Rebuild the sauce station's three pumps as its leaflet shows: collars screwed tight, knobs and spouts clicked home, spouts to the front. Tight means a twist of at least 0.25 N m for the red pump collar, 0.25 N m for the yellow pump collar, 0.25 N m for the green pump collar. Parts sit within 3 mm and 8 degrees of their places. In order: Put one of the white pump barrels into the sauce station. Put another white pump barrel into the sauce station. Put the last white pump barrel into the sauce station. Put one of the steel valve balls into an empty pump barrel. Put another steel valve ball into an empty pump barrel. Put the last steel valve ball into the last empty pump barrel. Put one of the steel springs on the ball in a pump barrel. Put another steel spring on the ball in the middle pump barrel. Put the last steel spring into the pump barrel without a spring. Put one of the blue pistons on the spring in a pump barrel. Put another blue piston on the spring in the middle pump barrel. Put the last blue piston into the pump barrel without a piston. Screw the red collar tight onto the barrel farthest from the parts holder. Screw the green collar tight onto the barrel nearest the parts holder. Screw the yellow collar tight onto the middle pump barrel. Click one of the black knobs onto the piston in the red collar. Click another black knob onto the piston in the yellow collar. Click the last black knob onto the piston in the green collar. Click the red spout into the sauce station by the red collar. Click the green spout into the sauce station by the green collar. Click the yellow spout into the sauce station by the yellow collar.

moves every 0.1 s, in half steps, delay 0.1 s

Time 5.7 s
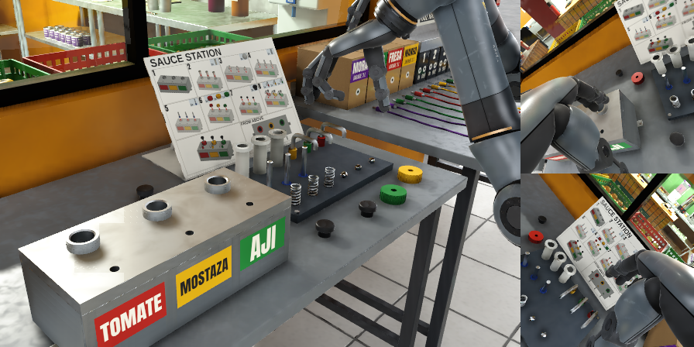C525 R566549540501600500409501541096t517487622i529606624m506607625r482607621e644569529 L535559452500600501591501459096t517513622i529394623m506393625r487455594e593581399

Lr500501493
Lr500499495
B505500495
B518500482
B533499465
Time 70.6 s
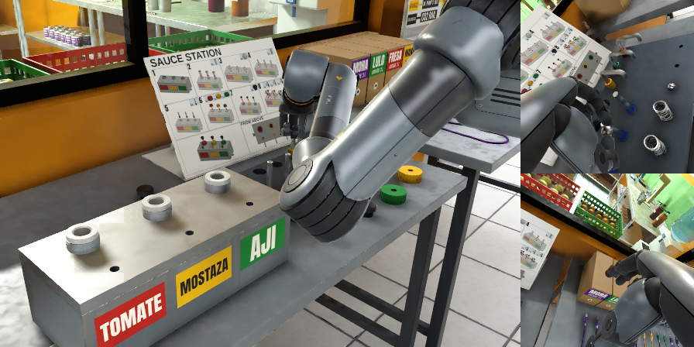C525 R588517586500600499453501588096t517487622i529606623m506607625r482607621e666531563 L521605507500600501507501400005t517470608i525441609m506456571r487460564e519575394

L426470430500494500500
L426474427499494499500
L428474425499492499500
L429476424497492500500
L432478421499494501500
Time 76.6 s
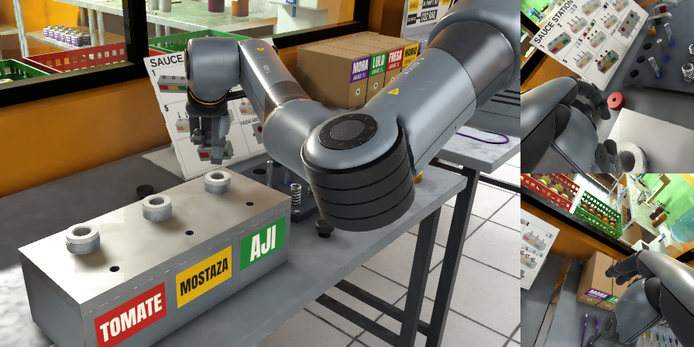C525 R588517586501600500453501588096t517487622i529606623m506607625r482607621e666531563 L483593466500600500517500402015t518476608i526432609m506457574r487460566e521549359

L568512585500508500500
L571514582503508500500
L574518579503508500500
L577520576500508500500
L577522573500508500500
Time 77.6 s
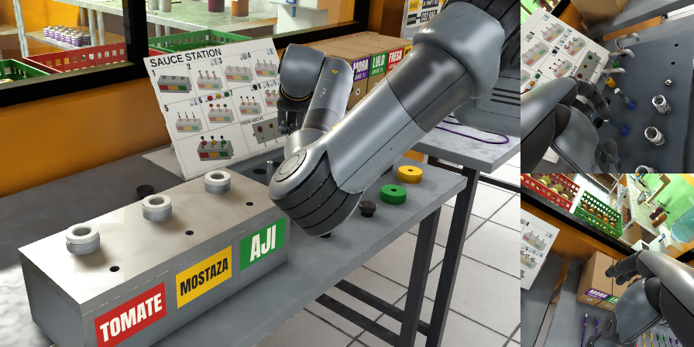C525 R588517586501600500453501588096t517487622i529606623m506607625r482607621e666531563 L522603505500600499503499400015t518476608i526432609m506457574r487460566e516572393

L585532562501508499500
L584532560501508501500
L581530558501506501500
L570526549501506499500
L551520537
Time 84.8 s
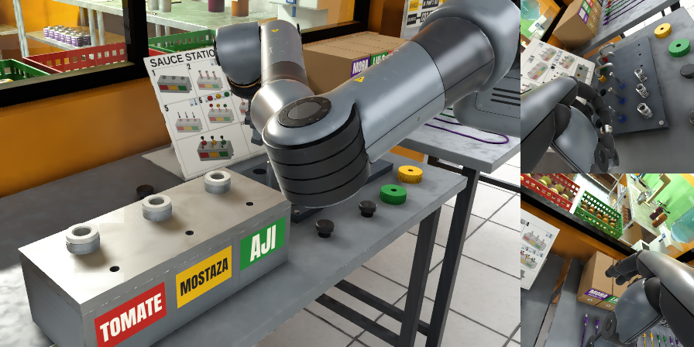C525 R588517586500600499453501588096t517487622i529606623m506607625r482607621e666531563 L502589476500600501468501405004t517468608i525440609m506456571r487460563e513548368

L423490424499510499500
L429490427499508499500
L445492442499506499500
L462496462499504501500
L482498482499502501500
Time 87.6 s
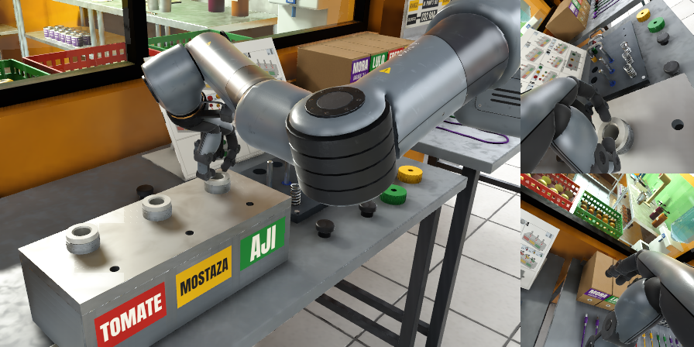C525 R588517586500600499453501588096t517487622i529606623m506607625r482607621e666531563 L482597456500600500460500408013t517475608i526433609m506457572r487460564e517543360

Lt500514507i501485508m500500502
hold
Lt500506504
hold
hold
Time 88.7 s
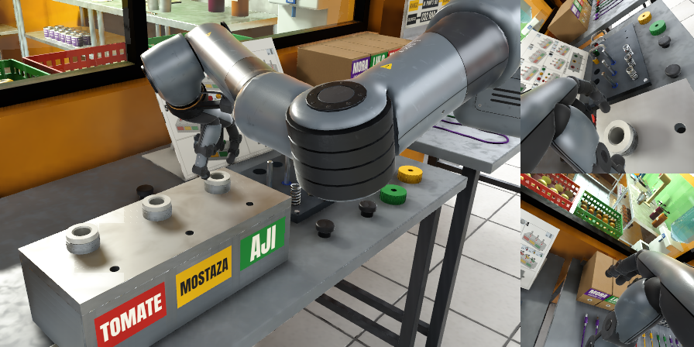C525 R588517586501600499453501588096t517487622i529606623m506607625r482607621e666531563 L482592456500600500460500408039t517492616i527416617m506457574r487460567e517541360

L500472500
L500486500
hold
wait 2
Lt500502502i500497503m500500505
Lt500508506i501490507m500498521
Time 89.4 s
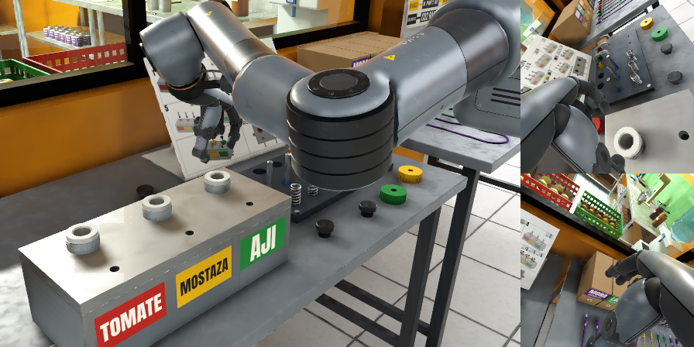C525 R588517586501600499453501588096t517487622i529606623m506607625r482607621e666531563 L482586456500600500460500408039t517492616i527416617m506457574r487460567e516539360

Lt500515507i501486507m500477541
Lt500517505i501485504m500444544
Lt500513501m500445529
Li501495499m500462510
Li500497499m500481499
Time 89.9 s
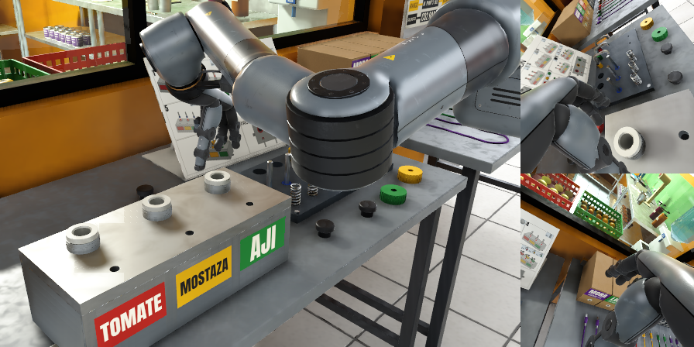C525 R588517586501600499453501588096t517487622i529606623m506607625r482607621e666531563 L482586456500600500460500408089t516510623i529397624m506412625r487460567e516539360

Lm500491499
L501498501t500497501i500501500m500502499
L511490511500498500500t500492502i499508501m500511500
L524484524500496500500t500489502i499511501m500512500
L544496544500492500500t500489501i499512500m500512500
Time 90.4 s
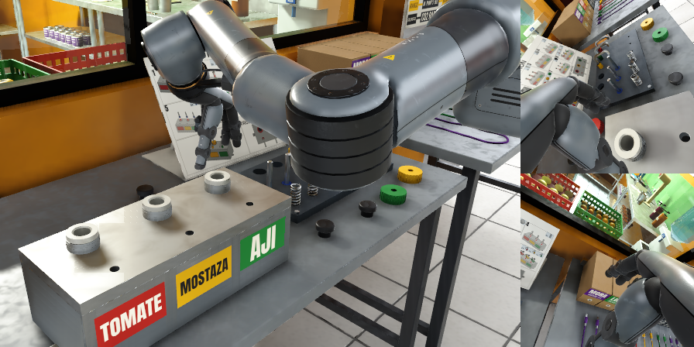C525 R588517586501600499453501588096t517487622i529606623m506607625r482607621e666531563 L483585457500600500461500408094t516510623i529399625m506400625r487460567e516539360

L563514562500490500500t500489500i499510500m500512500
L571526570500488500500t500491499i499510499m500512500
L574530573500488500500t500491500i499510500m500512500
L574532573503488500500t500490500i499511500m500512500
L574534570503488500500t500489500i499511500m500505500
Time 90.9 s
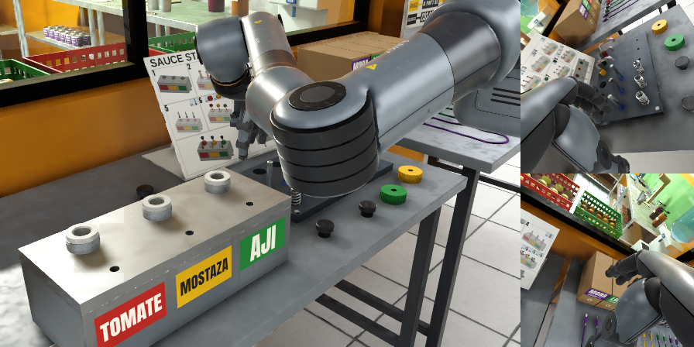C525 R588517586501600500453501588096t517487622i529606623m506607625r482607621e666531563 L497588470500600499468499405062t517494624i527415625m506417625r487460567e513544365

L574534570501488501500t500490500i500505500m500505500
L574534573501488501500t500496500m500501500
L574534573501488501500t500501500i500502500m500504500r500500499
L574534573500488500500t500499500m500502500r500500501
L574534573501488499500i500501500m500501500r500500501
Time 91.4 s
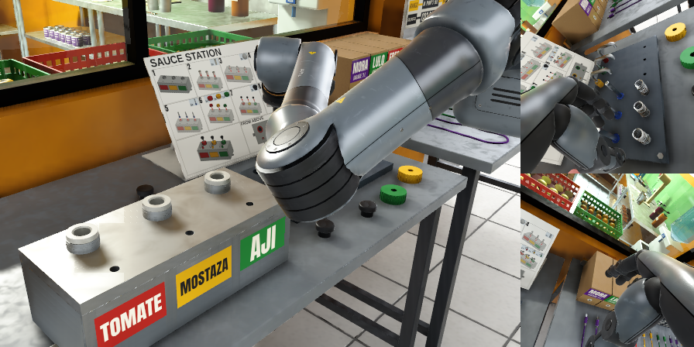C525 R588517586501600500453501588096t517487622i529606623m506607625r482607621e666531563 L519598492500600499480499402040t517483624i526425625m506426625r487460566e512559380

L572534572503488500500t500496500i500501500m500501500r500500499
L571534570501488501500r500500499
L568532565501488501500t500497500i500502500m500502500
L554524551501492501500i500501500m500499500r500500501
L534516534500494500500m500499500
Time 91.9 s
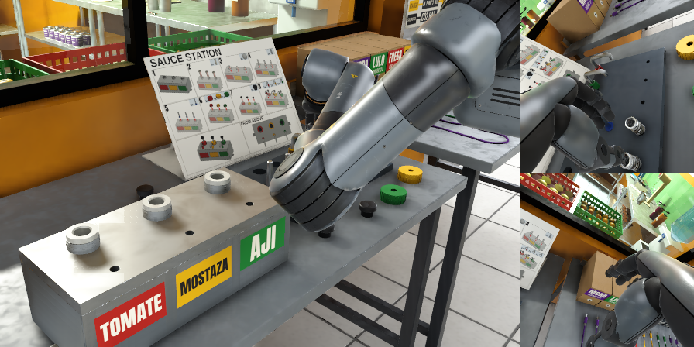C525 R588517586501600500453501588096t517487622i529606623m506607625r482607621e666531563 L538606511500600500491500400035t517479624i526428625m506429625r487460566e518575400

L516508515m500499500
L504504504
hold
hold
hold
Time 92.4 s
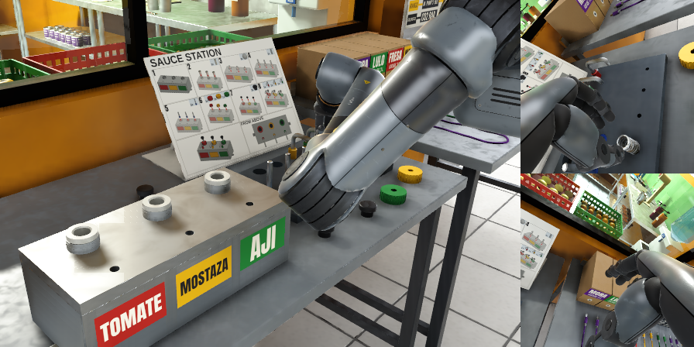C525 R588517586501600500453501588096t517487622i529606623m506607625r482607621e666531563 L543609515500600500494500400034t517479624i526428625m506428625r487460567e520577406

hold
L500514500
L500528500501500501500
L500538500
L500542500
L500538500
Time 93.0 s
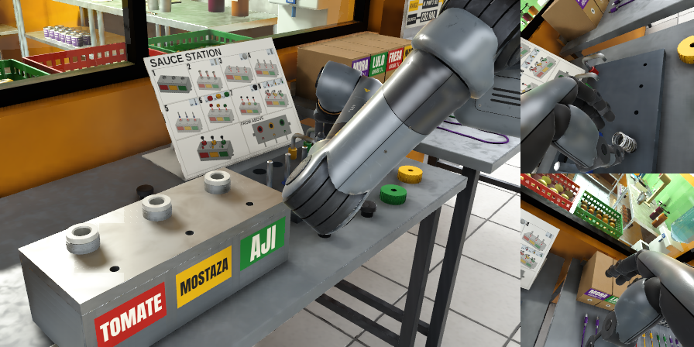C525 R588517586501600499453501588096t517487622i529606623m506607625r482607621e666531563 L543614516500600500493500400034t517478624i526428625m506428625r487460567e522578404

L500528500
L500514500
hold
L499500499
hold
hold
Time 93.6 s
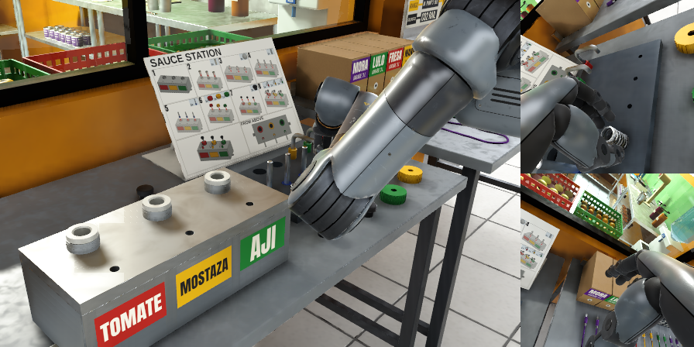C525 R588517586500600499453501588096t517487622i529606623m506607625r482607621e666531563 L543620516500600500493500400034t517478624i526428625m506428625r487460567e523580404

hold
Lt500494500i500505500m500505500
hold
Lt500494500i499505500m500505500
Lt500495500i499506500m500505500
Lt500495500m500505500
Lt500495500i499506500m500505500
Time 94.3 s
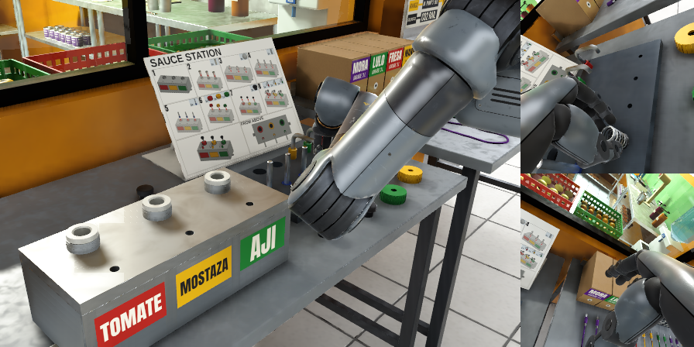C525 R588517586500600499453501588096t517487622i529606623m506607625r482607621e666531563 L543620516500600500493500400021t517472624i525434625m506434625r487460567e523580404

Lt500497500i499506500m500505500
Lt500497499i500502499m500501499
Lt501493498i500503499m500502499r500500499
Lt501488496i500503498m500503498r500500497
L500488500t501488496i500505498m500505498
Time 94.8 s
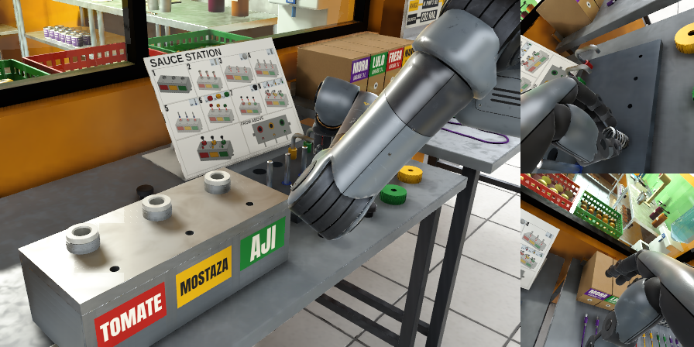C525 R588517586500600499453501588096t517487622i529606623m506607625r482607621e666531563 L543620516500600500493500400016t517470624i525438625m506437625r487460567e523580404

L500468500t501488497i499506498m500506498r500500497
L494444497t501489497i499507498r500500497
L486420492500496500500r500500497
L467410482500494500500r500500497
L445416471500494500500
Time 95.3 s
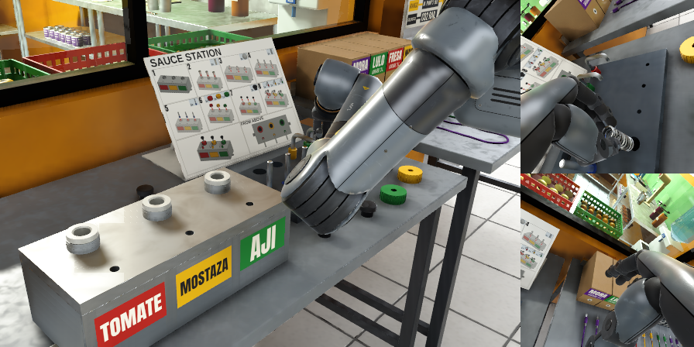C525 R588517586500600499453501588096t517487622i529606623m506607625r482607621e666531563 L542609515500600500495500400014t517468623i525438625m506437625r487460562e520577404

L429430461500494500500r500500497
L421442455499494499500
L415450452499494499500
L411456451500494500500r500499498
L409462450500494500500
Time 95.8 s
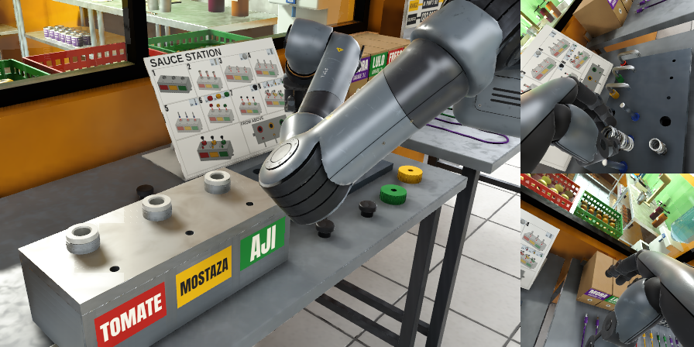C525 R588517586500600499453501588096t517487622i529606623m506607625r482607621e666531563 L523590504500600501501501400014t517468623i525438625m506437625r487460558e513568394

L409464450500494500500
L409464450499494501500r500498499
L411466448497494500500
L412468444499492499500
L415470438500492500500
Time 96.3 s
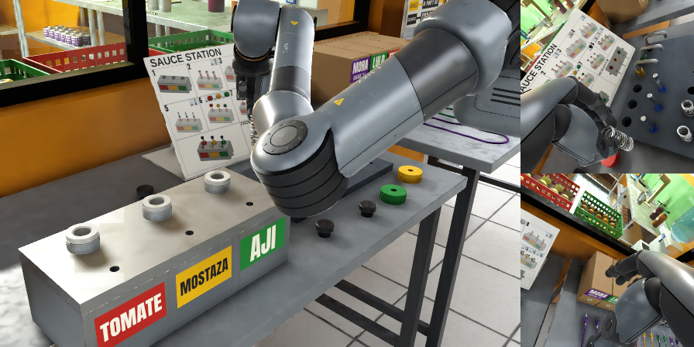C525 R588517586500600499453501588096t517487622i529606623m506607625r482607621e666531563 L498581491500600500506500400014t517468623i525438625m506437625r486457556e510558381

L416472434500494500500
L418476430500494500500e510478465
L422480425499494501500e514482466
L426486421499494501500
L430488417499492499500
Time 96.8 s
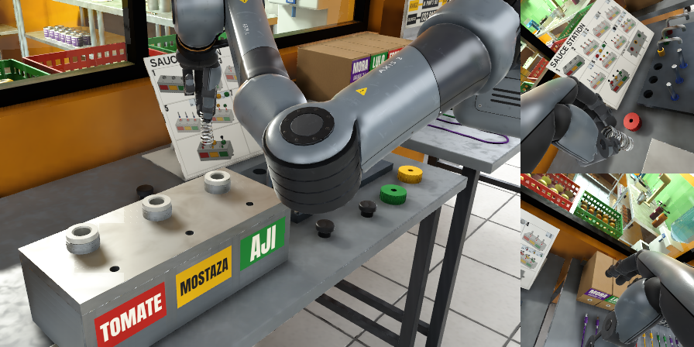C525 R588517586500600499453501588096t517487622i529606623m506607625r482607621e666531563 L475574472500600501512501401014t517468623i525438625m506437625r486457556e513551370

L433492414499492499500
L439498411499494501500
L443504407499494501500
L449506404499494499500
L451506404499494499500
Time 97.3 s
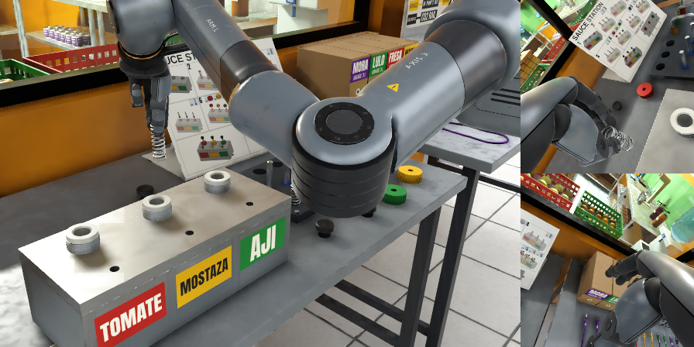C525 R588517586500600499453501588096t517487622i529606623m506607625r482607621e666531563 L457572449500600501519501402014t517468623i525438625m506437625r486457556e518547361

L453508403499494501500
L454510401499492501500
L454512401499492499500
L456512405499494499500
L461508420499496501500
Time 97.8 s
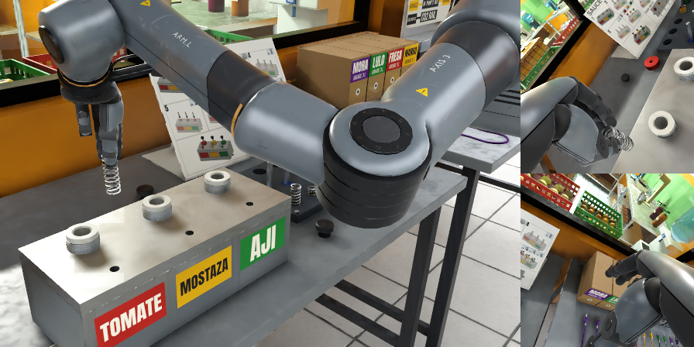C525 R588517586500600499453501588096t517487622i529606623m506607625r482607621e666531563 L444575422500600501525500403014t517468623i525438625m506437625r486457556e523546356

L471506441499496501500
L484504465
hold
hold
hold
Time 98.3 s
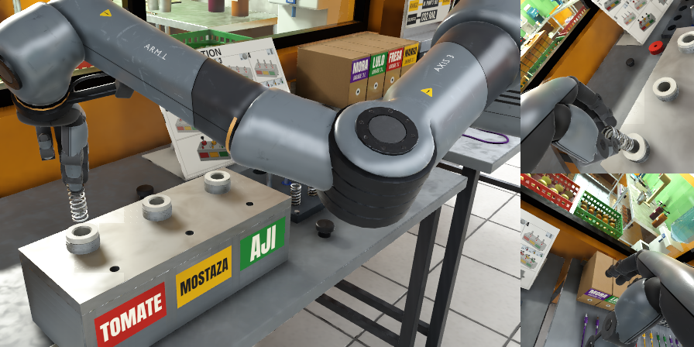C525 R588517586500600499453501588096t517487622i529606623m506607625r482607621e666531563 L438577408500600500528500404014t517468623i525438625m506437625r486457556e524546355

L500500500
L500502500
L500512500501500501500
L500524503503500506500
L501526501
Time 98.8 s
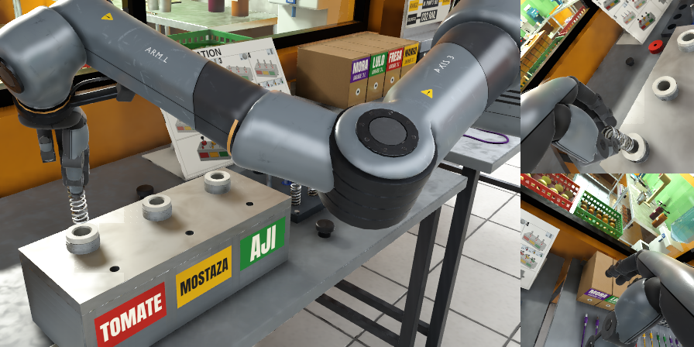C525 R588517586501600499453501588096t517487622i529606623m506607625r482607621e666531563 L438578408499600501528501404014t517468623i525438625m506437625r486457556e524546355

L500524500
L500522500
L500524500
L500534500
L500540500
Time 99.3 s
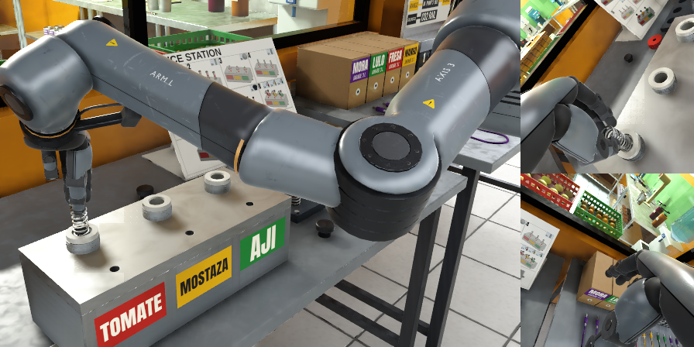C525 R588517586501600499453501588096t517487622i529606623m506607625r482607621e666531563 L438585409498600501528502404014t517468623i525438625m506437625r486457556e526549355

L500536500
L500526500
L501514501
hold
L501500499
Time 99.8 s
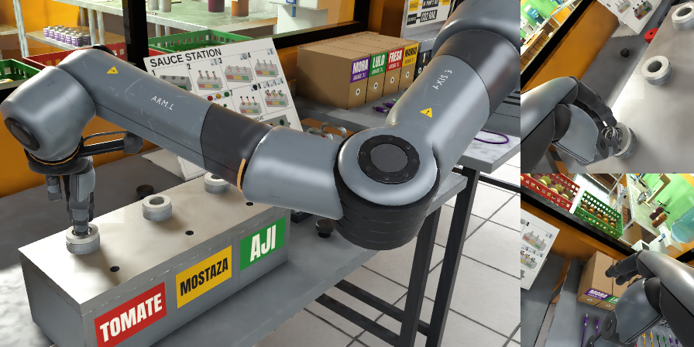C525 R588517586501600499453501588096t517487622i529606623m506607625r482607621e666531563 L438593409498600501528502404014t517468623i525438625m506437625r486457556e526552356

hold
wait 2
Lt501495499i500503499m500503499
L500498500t501500500i500501500m500501500
Lt500501500i500499500m500499500
Lt500501500i500498500m500498500
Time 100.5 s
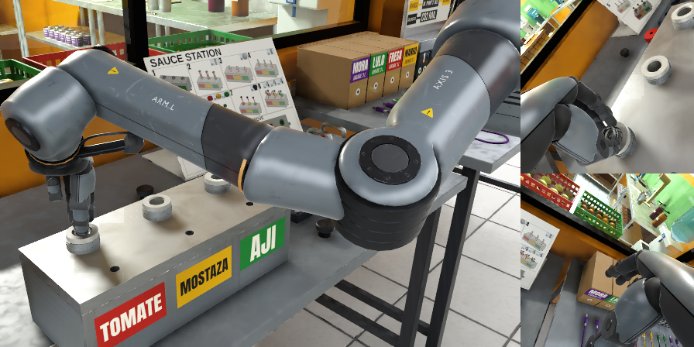C525 R588517586501600499453501588096t517487622i529606623m506607625r482607621e666531563 L438593408498600501528502404015t517469624i525438625m506437625r486457556e527552356

Lt500501500i500497500m500497500
Lt500502500i500497500m500497500
Lt500508500i501492500m500492500r500502504
Lr500503506
Lm500495500r500502507
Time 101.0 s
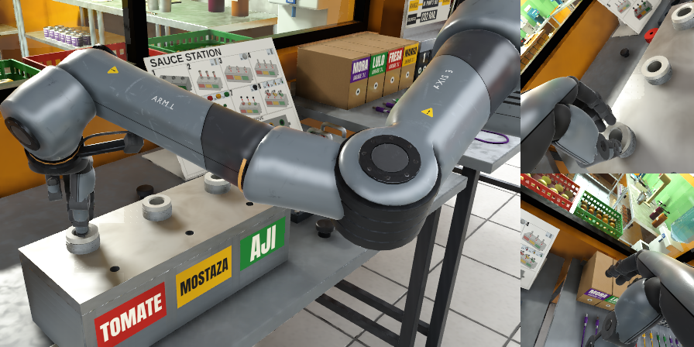C525 R588517586501600499453501588096t517487622i529606623m506607625r482607621e666531563 L438593408498600501528502404023t517473624i525433625m506433625r486457557e527552356

Lr500501506
Lr500500505
hold
hold
L500498500
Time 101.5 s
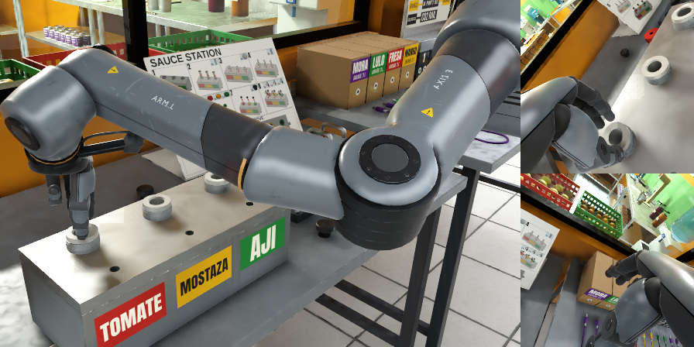C525 R588517586501600499453501588096t517487622i529606623m506607625r482607621e666531563 L438593408498600501528502404034t517478624i526428625m506428625r487460566e527552356

L501488504e499490496
L504474507500502500500
L517466523500506500500
L536462549500510500500
L550468572500512500500
